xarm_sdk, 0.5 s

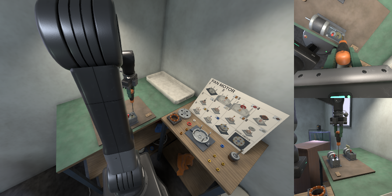R 445 -121 1098, 0 0 -100, 73 -68 0, 31. Camera -91 -29 1528, 71 -26 -66, -35 -94 0
arm.set_servo_cartesian([445.1, -120.7, 1098.1, 180.0, -0.4, 47.1])
arm.set_gripper_position(240)

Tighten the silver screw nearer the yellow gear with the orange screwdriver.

arm.set_servo_cartesian([443.8, -120.2, 1095.7, 179.8, -0.3, -20.6])
arm.set_gripper_position(1)
